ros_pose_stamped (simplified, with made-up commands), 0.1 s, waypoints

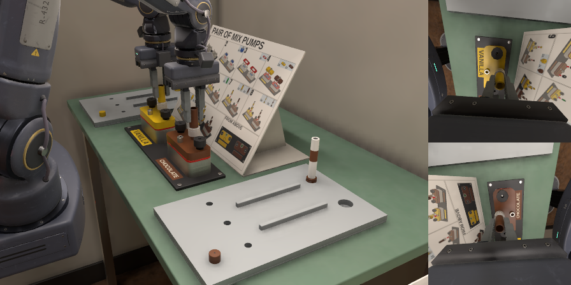R 435 -101 110, 0 0 -100, -100 0 0, 20. L 435 97 110, 0 0 -100, 100 0 0, 20. Base. Camera 83 -877 439, 42 80 -42, 88 -47 -1
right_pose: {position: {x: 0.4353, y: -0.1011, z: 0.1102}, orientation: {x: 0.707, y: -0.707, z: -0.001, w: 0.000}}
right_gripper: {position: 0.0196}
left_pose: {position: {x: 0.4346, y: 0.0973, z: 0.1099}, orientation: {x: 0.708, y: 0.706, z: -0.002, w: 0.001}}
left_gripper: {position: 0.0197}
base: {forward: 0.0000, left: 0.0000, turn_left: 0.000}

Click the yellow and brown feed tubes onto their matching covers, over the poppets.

right_pose: {position: {x: 0.4350, y: -0.1007, z: 0.1057}, orientation: {x: 0.705, y: -0.709, z: -0.003, w: 0.005}}
right_gripper: {position: 0.0003}
left_pose: {position: {x: 0.4350, y: 0.0979, z: 0.1060}, orientation: {x: 0.708, y: 0.706, z: 0.000, w: -0.002}}
left_gripper: {position: 0.0000}
base: {forward: 0.0002, left: 0.0009, turn_left: 0.000}
